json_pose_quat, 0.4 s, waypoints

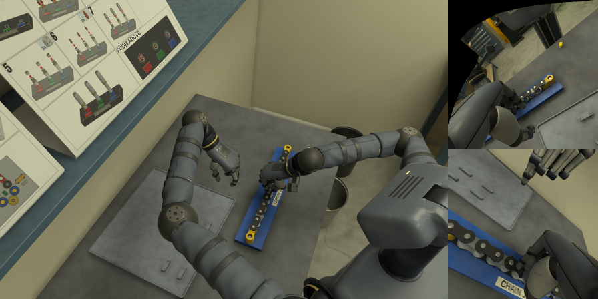R 502 -55 65, 0 1 -100, 83 56 1, 0, tips 21 44 80, 17 46 124, 6 43 75, -10 40 66, -22 38 60. L 548 91 162, 0 0 -100, 82 57 0, 19, tips 15 -23 124, 15 -71 126, 6 -44 74, -10 -41 66, -21 -39 59. Base. Camera -44 450 1056, 58 -35 -74, -51 -86 1
{"right": {"position": [0.502, -0.055, 0.065], "rotation": [0.000, -0.467, -0.884, -0.004], "gripper": 0.000, "thumb": [0.021, 0.044, 0.080], "index": [0.017, 0.046, 0.124], "middle": [0.006, 0.043, 0.075], "ring": [-0.010, 0.040, 0.066], "little": [-0.022, 0.038, 0.060]}, "left": {"position": [0.548, 0.091, 0.162], "rotation": [0.001, -0.462, -0.887, 0.001], "gripper": 0.019, "thumb": [0.015, -0.023, 0.124], "index": [0.015, -0.071, 0.126], "middle": [0.006, -0.044, 0.074], "ring": [-0.010, -0.041, 0.066], "little": [-0.021, -0.039, 0.059]}, "base": [0.000, 0.000, 0.000]}

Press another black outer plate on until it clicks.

{"right": {"position": [0.478, -0.023, 0.078], "rotation": [0.001, -0.467, -0.884, 0.000], "index": [0.017, 0.049, 0.125]}, "left": {"position": [0.549, 0.091, 0.162], "rotation": [0.002, -0.462, -0.887, 0.001], "index": [0.015, -0.070, 0.125]}}
